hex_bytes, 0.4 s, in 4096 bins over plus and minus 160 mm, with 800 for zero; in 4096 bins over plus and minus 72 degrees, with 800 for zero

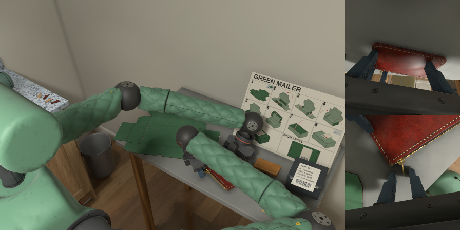R 40 991 854, 21 98 5, 23 0 -97, 26. L 154 986 867, -45 84 -30, 55 0 -84, 92. Base. Camera 1007, -5 63 78, 100 7 0

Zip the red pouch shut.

7F37057F5813848806C437FB7FE80580080080029E800800800
